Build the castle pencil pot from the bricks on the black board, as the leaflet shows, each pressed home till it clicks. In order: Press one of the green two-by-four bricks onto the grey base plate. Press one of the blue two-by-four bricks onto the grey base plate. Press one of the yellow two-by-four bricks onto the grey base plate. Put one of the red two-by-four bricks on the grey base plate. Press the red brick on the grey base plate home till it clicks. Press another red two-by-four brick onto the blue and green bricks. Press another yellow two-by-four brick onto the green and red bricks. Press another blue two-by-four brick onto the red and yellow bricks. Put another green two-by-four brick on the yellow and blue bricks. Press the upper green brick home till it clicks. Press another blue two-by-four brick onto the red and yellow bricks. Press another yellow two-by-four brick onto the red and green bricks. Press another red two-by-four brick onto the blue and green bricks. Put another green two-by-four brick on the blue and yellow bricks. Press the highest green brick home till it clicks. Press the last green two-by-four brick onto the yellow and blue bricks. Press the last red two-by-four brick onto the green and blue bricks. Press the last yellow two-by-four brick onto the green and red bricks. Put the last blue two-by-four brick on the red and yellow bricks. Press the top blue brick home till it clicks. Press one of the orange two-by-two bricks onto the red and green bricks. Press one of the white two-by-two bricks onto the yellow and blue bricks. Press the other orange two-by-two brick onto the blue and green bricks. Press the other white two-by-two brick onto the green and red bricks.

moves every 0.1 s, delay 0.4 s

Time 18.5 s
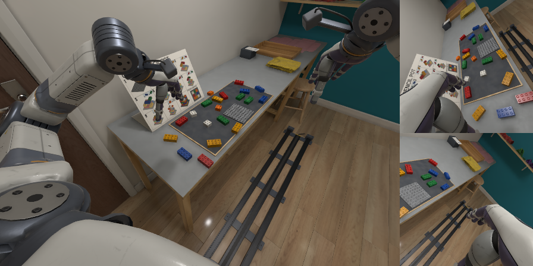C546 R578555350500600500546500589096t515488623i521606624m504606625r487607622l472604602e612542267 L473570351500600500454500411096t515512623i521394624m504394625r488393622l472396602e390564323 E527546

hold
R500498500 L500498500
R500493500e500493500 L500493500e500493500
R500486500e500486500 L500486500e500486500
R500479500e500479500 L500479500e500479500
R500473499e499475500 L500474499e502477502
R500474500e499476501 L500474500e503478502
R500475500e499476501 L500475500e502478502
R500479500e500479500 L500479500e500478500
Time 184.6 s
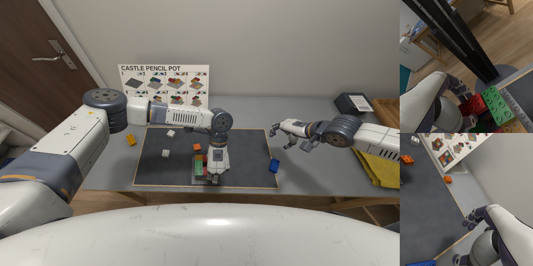C558 R579637331500600500449500586055t514512625i524581626m506582625r490540566l478539559e637552252 L508647302499600499501501600026t515475624i524434625m506434625r490458556l478458551e436577319 E499558

hold
hold
L501501501
L501501502
hold
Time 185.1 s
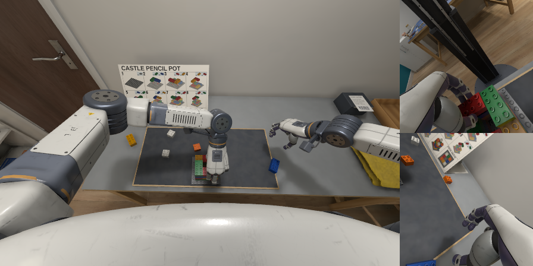C558 R579637331500600500449500586055t514512625i524581626m506582625r490540566l478539559e637552252 L507648302499600499501501600026t515475624i524434625m506434625r490458556l478458551e435578319 E499558

L500501501
L500502501
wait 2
L500505501t503467488i498517495m499515494
L500510501t504460483i497521493m499519492r500499500
L500513501t504459482i497522492m499520492
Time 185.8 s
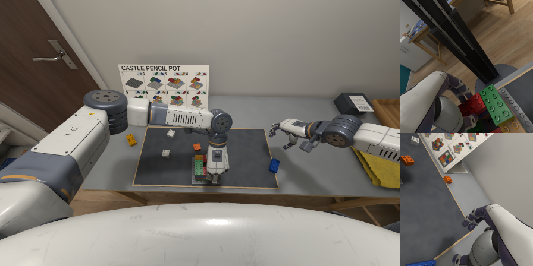C558 R579637331500600500449500586055t514512625i524581626m506582625r490540566l478539559e637552252 L507648302499600499501501600026t515475624i524434625m506434625r490458556l478458551e436578319 E499558

L500515501e504504499
L500515501t505459481m500521491
L500515501
hold
hold
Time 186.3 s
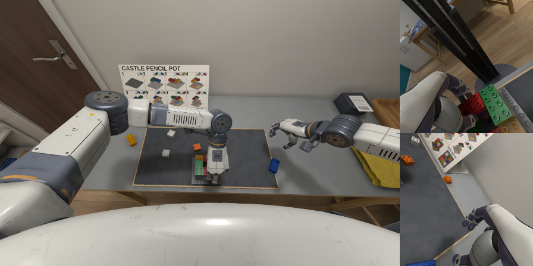C558 R579637331500600500449500586055t514512625i524581626m506582625r490540566l478539559e637552253 L508649302499600499501501600025t515474624i524434625m505434625r490457556l478458551e436578319 E499558

hold
hold
hold
L499507501t502478493i498511497m499510496
L499501501t500499500i500501500m500501500
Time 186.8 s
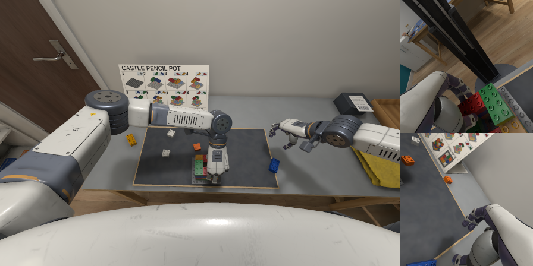C558 R579637331500600500449500586055t514512625i524581626m506582625r490540566l478539559e637552253 L508650302499600499501501600025t516475624i525435625m506435624r490457556l478458551e437578319 E499558

L500500501t500502500i500498500m500498500
Lt500503500i500496500m500496500
L500500501t500509500i500490500m500490500r500501502l500501501
L499498501t500513500i500484500m500484501r500503503l501503503
L498489501500499500500t500509500i499489500m500489501r500501505l500501504
L494482502500496500500i499496500r500501503l500501503
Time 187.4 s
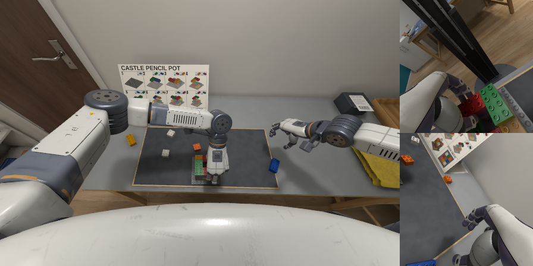C558 R579637330500600500449500586055t514512625i524581626m506582625r490540566l478539559e637551252 L507649302499600499501501600030t516477624i525432625m506432624r490457556l478458551e436578319 E499558

L483482508500486500500t499500500r500500502l501501505
L471490514500476500500t500499500m500501500r500500502e452490496
L459496520500470500500r500500502l501500504
L452499522501468500500r500500502
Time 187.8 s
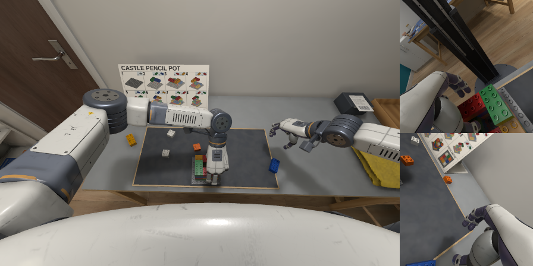C558 R579637331500600500449500586055t514512625i524581626m506582625r490540566l478539559e637552252 L507647302499600499500501600055t515488624i524418625m506418625r490459560l478460554e435577319 E499558

L449500523500467500500r500500502l500500501
L448501524500467500500r500500502
L447502525500467500500r500500502e440491468
L446504526501468500500e446490466
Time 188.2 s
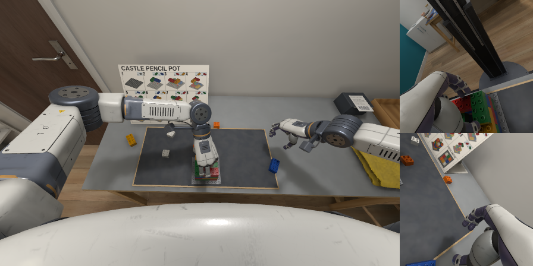C558 R579637331500600500449500586055t514512625i524581626m506582625r490540566l478539559e637552252 L496643308499600499470500595054t515488624i524419625m506419625r490459563l479461559e420573318 E499558

L444504527501467500500r500501501e451490464
L444505526500467500500e456492462
L444505526500467500500
L445506526500468500500
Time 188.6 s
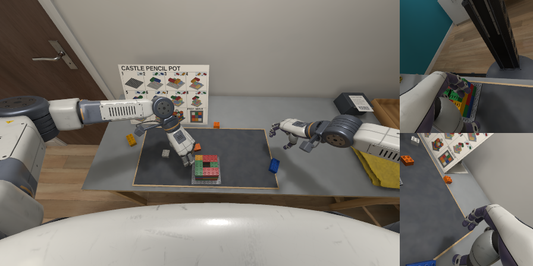C558 R579637331500600500449500586055t514512625i524581626m506582625r490540566l478539559e637552252 L476644317499600500432500573054t515488624i524419625m506419625r490459565l478461560e395572307 E499558

L445507526501467500500
L445507526501467500500
L445508526500467500500e481493472
L446509526500468500500e485493477
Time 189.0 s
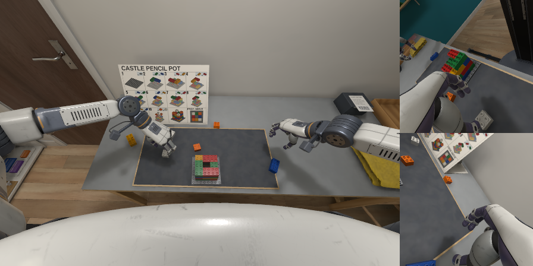C558 R579637331500600500449500586055t514512625i524581626m506582625r490540566l478539559e637552252 L454645327500600499407500537054t515488624i524419625m506419625r490460566l479461559e377568293 E499558

L448511525500467501500
L451511523501468501500
L457512520501470500500
L464513517501473500500
